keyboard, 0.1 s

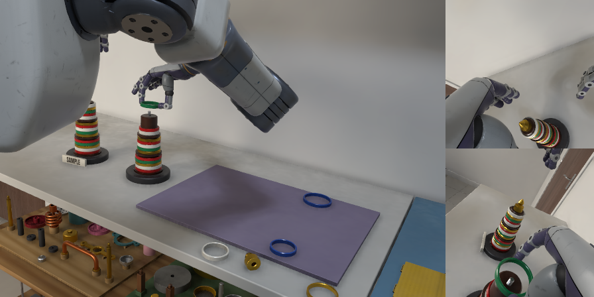R -172 260 1097, -32 95 -6, -76 -22 62, 76, tips 15 14 109, 20 77 125, 4 131 118, -15 128 112, -33 115 94. L -328 131 1126, 0 100 0, -14 0 -99, 96, tips 15 12 123, 21 -106 124, 4 -106 125, -13 -107 122, -28 -104 102. Base. Camera 468, 2 32 95, 100 -7 0

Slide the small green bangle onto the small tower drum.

R> a1 x15
